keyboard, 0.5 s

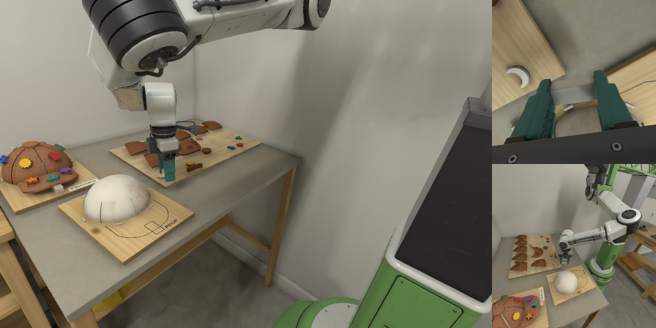R -205 386 633, 0 100 1, 55 1 -83, 43. Base. Camera 1304, 4 47 88, 100 -8 0

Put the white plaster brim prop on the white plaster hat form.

> d10 r3 s116 q15 x10
